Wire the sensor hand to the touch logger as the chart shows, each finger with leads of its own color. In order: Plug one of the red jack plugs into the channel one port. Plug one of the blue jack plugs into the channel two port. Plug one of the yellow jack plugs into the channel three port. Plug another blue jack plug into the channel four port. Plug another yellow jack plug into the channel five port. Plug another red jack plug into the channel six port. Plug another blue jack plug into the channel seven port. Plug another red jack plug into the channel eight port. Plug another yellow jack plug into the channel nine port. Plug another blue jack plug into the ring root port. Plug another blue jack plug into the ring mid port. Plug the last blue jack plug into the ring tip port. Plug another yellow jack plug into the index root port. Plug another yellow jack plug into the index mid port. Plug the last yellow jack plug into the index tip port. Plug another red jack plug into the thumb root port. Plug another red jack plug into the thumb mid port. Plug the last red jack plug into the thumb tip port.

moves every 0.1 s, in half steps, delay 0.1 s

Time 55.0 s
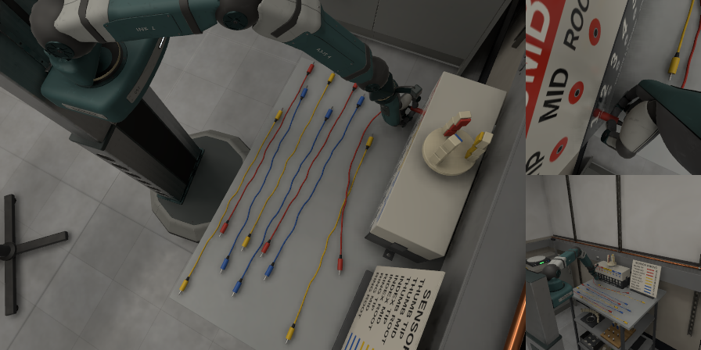C571 R577728363579548538475582448000t518537606i519559609m506545562e476619363

R500500503t499494501i499504499
Rt499492501i499506499m500499505
Rt500496500i500505499m500498507
Ri500502499m500499508
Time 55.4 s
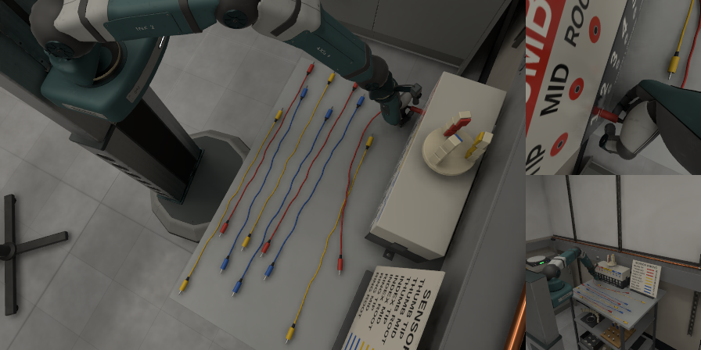C571 R577728364579548538476582448010t517530607i517565608m506544565e476619363

R496500498i500499500m500500506
R482492499m500500505
R464482499498498501500i500499500
R444470501494492499500
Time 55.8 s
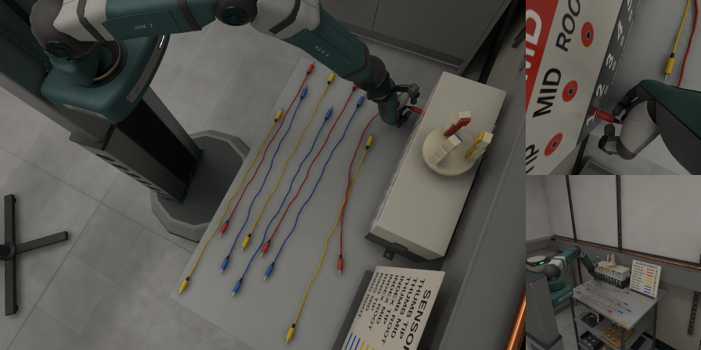C571 R573726364579548538476581447010t518529606i517565608m506543573e476614363

R431462508490484497500
R438468513486476495500
R453478514482470496500
R467486512482470496500
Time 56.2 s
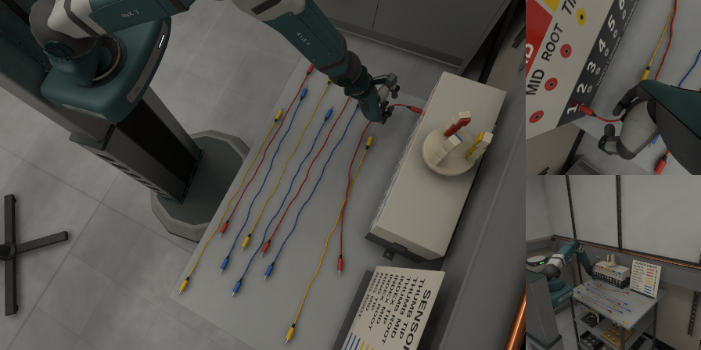C571 R560720365575549545486578439010t518529606i517565608m506543574e473602363

R475492510482470496500
R477494509482470496500
R479494508482472496500
R483496507481472494500
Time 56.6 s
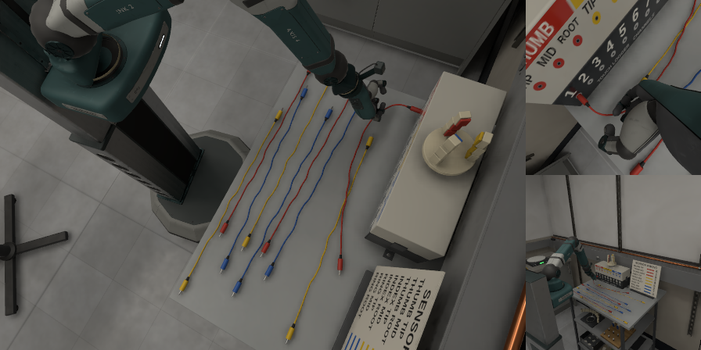C571 R555718368566553553504568427010t518529606i517565608m506543574e471597363

R483498507481470494500
R482500506479472495500
R484500505479472495500
R485500506479472495500
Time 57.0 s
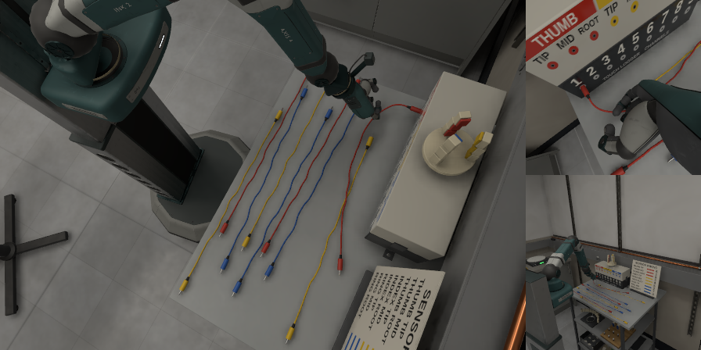C571 R550718369554560558525555420010t518529606i517565608m506543574e470595363

R486500508479472495500
R485502506479472495500
R485504506479474495500
R485506506479474495500
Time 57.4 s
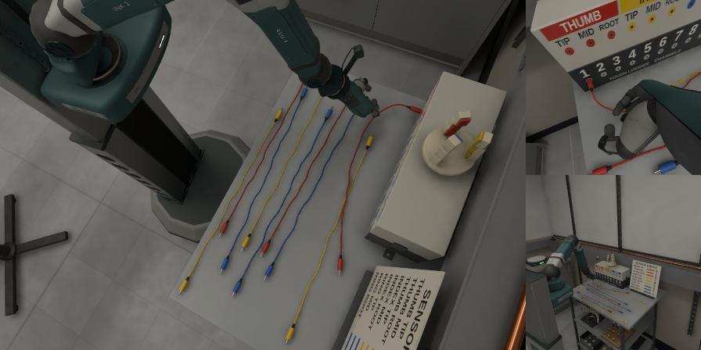C571 R546719370545568558544540420010t518529606i517565608m506543574e470594363

R486506508478472494500
R486506508478472494500
R487508507479474495500
R487510507478474496500
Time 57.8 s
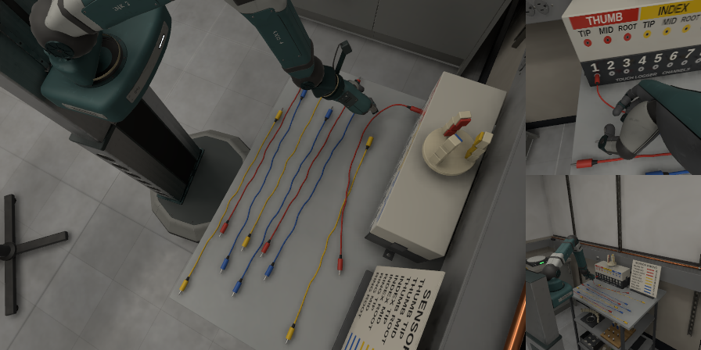C571 R543720371536576555561525425010t518529606i517565608m506543574e470594364

R486512505478474496500
R486516505476474495500
R487520507478474494500
R486526508478474494500
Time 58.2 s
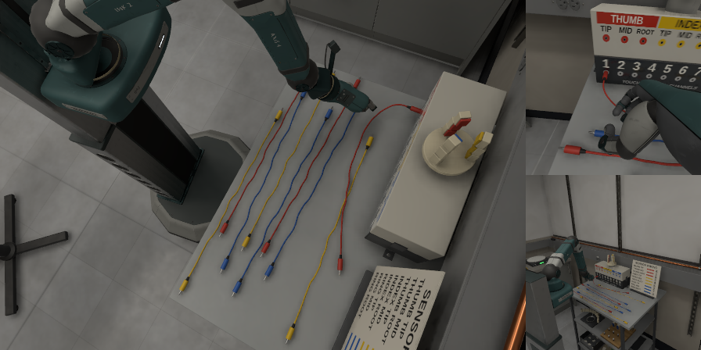C571 R540724372529583547576510436010t518529606i517565608m506543574e471596364

R487534507478476496500
R491540504483482497500
R494540502490490497500
R497526502496496498500
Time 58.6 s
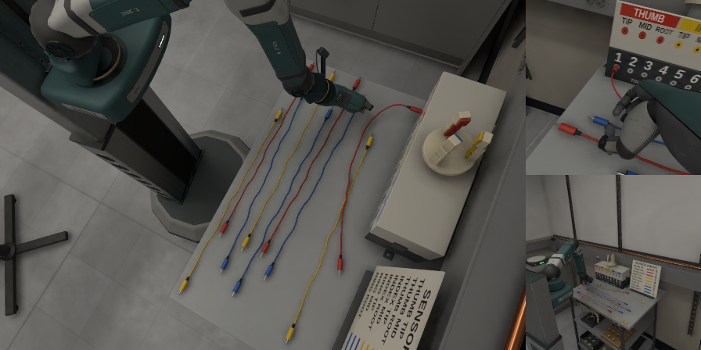C571 R538731373525588540584501446010t518529606i517565608m506543574e472601365

hold
hold
R499500498500500500500
R503502500
R519510506500498500500
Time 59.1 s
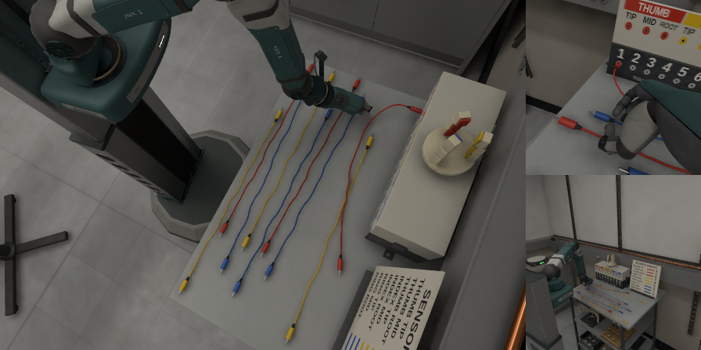C571 R537734373525588540585500447010t518529606i517565608m506543574e473604365

R533518511
R524524510
R508524504
R500518500
